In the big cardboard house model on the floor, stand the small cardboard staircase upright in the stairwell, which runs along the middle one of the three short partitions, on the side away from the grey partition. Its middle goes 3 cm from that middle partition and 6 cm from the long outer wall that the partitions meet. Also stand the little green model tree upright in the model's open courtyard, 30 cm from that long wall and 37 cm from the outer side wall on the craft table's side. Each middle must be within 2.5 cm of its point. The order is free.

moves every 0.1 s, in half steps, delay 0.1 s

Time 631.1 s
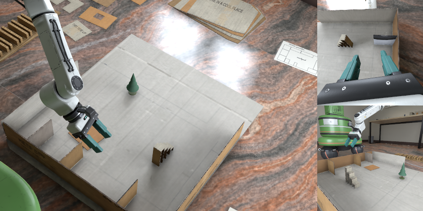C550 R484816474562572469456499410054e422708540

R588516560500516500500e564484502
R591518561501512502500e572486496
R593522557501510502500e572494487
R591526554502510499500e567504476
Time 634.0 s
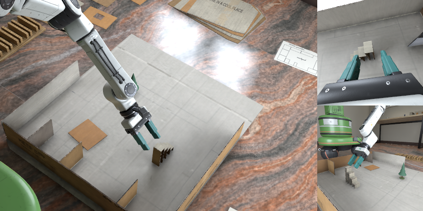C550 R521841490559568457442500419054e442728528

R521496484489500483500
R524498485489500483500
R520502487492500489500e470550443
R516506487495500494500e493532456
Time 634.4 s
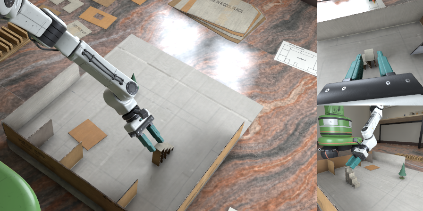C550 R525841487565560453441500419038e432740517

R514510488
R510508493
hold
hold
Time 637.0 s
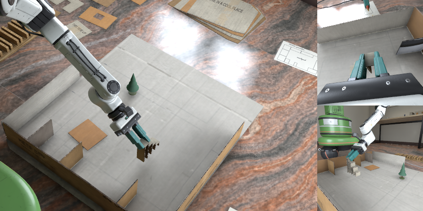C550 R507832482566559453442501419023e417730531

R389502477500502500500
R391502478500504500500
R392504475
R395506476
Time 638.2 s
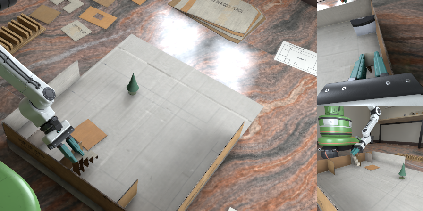C550 R456837469565559452440501420023e372731512

hold
hold
R493508499e499504494
R488516495498502501500
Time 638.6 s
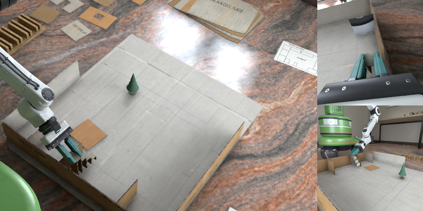C550 R456837468565559452440500420023e372732512

R490518494
R494516497
R495514498
R497512499500500500510
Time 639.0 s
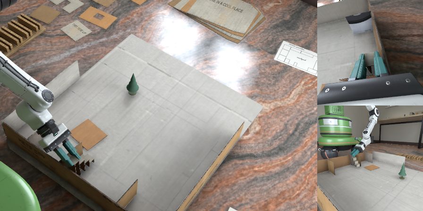C550 R454841468564559451439500420023e371734507

R500506500500500500507
R500502500
hold
hold
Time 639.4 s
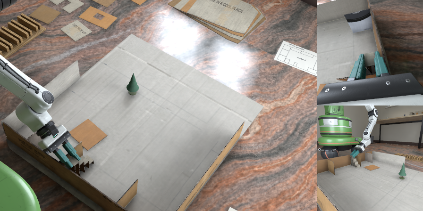C550 R454842468564559451439500420032e372735507

hold
hold
hold
R496484502
R494466505
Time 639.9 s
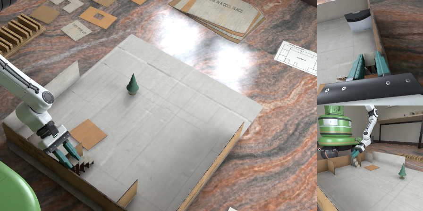C550 R453841468564559451439500420030e371734508

R490452507
R490446512
R491440525500496500500
R495442543499492498529
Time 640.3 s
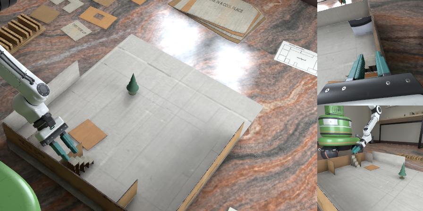C550 R451830471564559452440500420030e368725518

R514462570499482498500
R537484591499472498500
R546496598501466497500
R547500595501464497500
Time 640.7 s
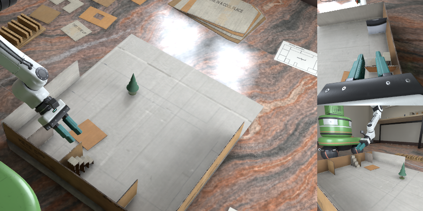C550 R458825490574558466458500409041e364721517

R545502591502462499500
R541502587500462500500
R539500583499462498500
R537500580501462497500
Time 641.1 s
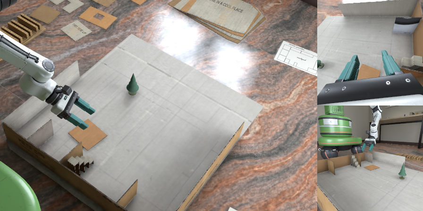C550 R466826507580558485481500402059e366724516

R537500580502464499500
R534502579502464499500
R536502578500462500500
R536500578499462498500
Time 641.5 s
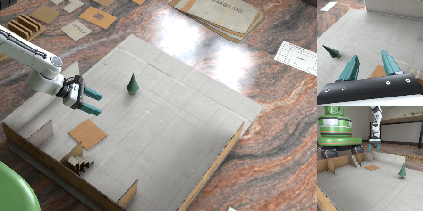C550 R474826526581557510511500401059e371726519

R535500581501464497500
R535500583502462499500
R535500585500462500500e542514512
R537500589500464500500e546516510
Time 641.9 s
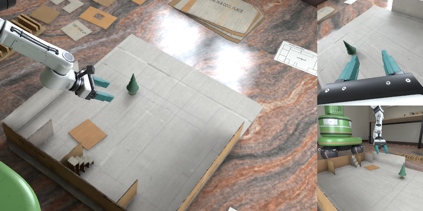C550 R482826544576556531538500407059e379729522

R540502594502466499500e555516514
R543506595502470499500
R542510584500474500500
R538514568500478500500
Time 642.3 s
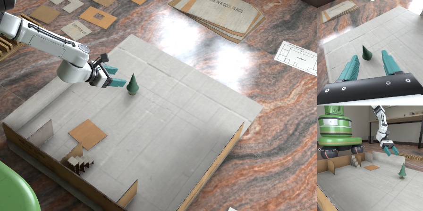C550 R491828563569556547556500417059e392732525

R528514544502486499500
R517514523
R507508510
hold
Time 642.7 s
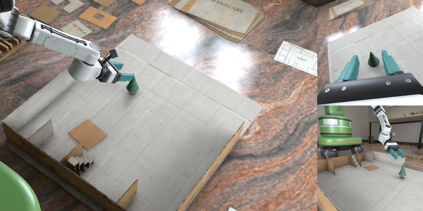C550 R494830567567555550560500420059e399734524

hold
hold
R507510505500500500476
R516524510
R525538514
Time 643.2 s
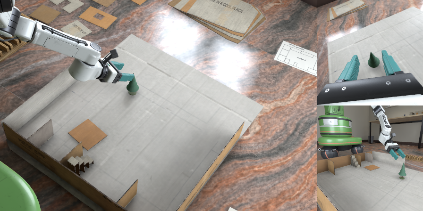C550 R495832568567555550560500420059e402736523

R528546519
R528546519
R526540516
R521528514500500500500
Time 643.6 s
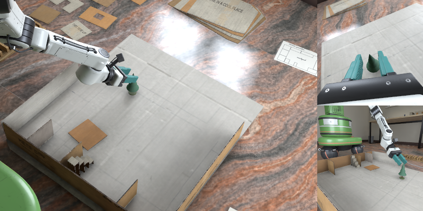C550 R501841572567555550559500420035e416743515

R510524506
R503516501
hold
hold
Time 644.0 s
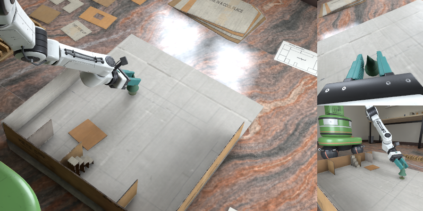C550 R503846573567556549559500419035e422746509

R499498503500500500481
hold
hold
hold
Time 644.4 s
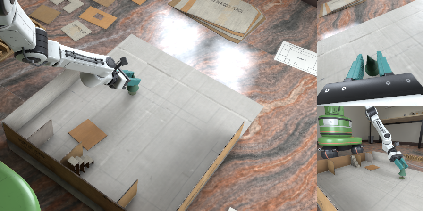C550 R503845573567556549559500419031e422746509

hold
hold
hold
hold
R503484501500498500500
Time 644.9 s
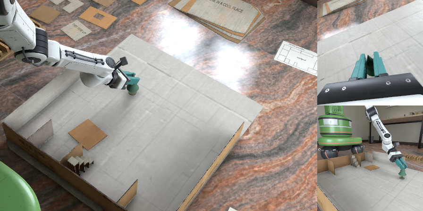C550 R503845573567556549559500419021e422746509

R502470499
R501458484
R501452459
R500464430
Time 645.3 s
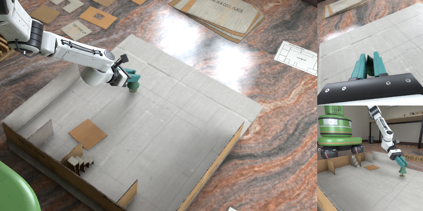C550 R503839571566555550560500420021e413739520

R504482408e456504489
R509494396e467518467
R509498396e473522462
R508500394e480522461
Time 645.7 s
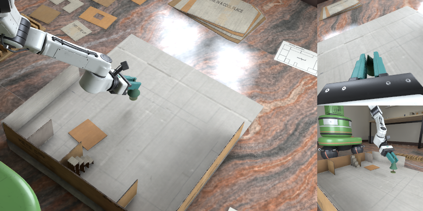C550 R504835549567556550560500420021e405742515

R507500397e486522460
R507502397e493522456
R508508399e498524454
R507516410
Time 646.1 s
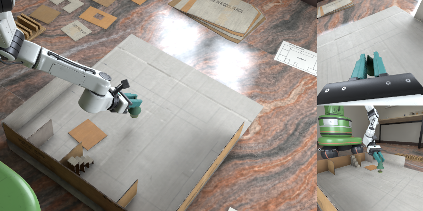C550 R506836527567556550560500420021e403746506

R505526427
R503526449
R501522468
R502512486
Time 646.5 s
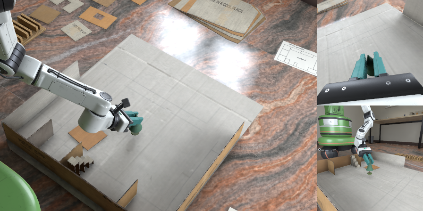C550 R507840516567555550560500420021e405750498

hold
hold
R500510500
R500518500
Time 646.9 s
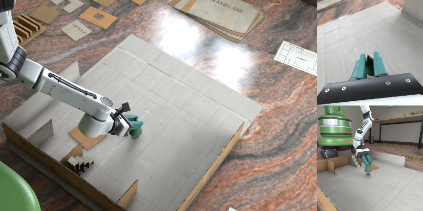C550 R507842515567556550560500420021e406751497

R499520498
R497516499
R499510498498500501500
R500502500
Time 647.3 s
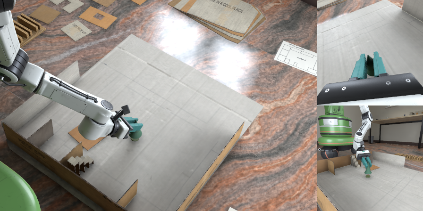C550 R507845515567556550560500420021e408752495

hold
hold
R500500500500502500517
hold
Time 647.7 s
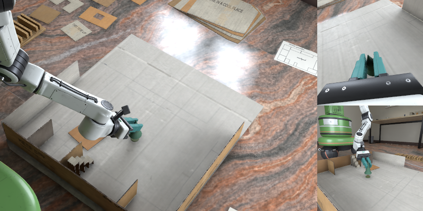C550 R507845515567556549560500420021e408752495

hold
hold
hold
hold
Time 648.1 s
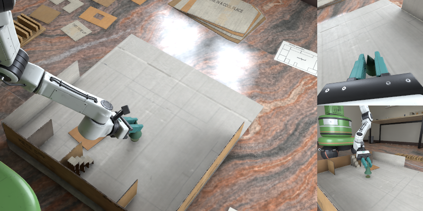C550 R507846515567556549559500419038e408752495

hold
hold
R495496496500498500540
R486486490500498500540
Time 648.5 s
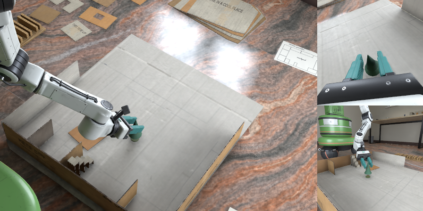C550 R506845514567556549560500420051e407752495

R475474482500500500540
R462460475500500500539
R459446469
R459432469e450472542
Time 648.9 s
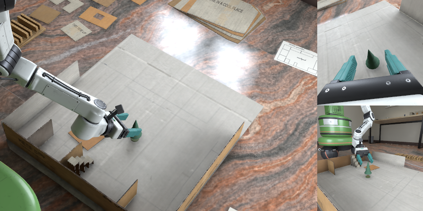C550 R499837510566556549560500420078e399748501

R466424475e456470541
R475424482e462472536
R483436489
R489454492
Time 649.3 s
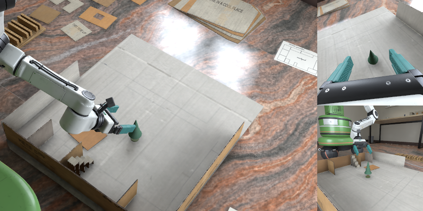C550 R493821505566556549560500420094e390742509

R494472497
R499488498
R500496500
hold
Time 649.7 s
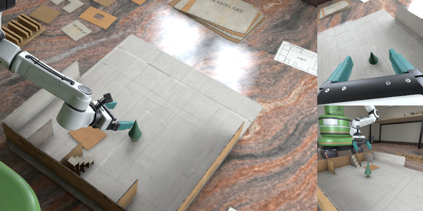C550 R493819504566556549560500420094e389741510

hold
hold
hold
hold
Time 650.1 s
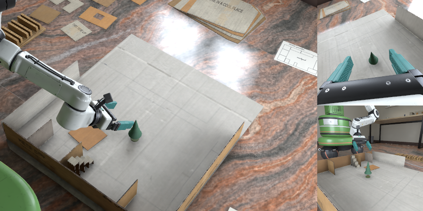C550 R493819505566556549560500420094e389741510

hold
hold
hold
hold
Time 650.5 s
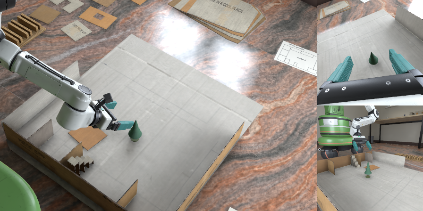C550 R493819505566556549560500420094e389741510

done
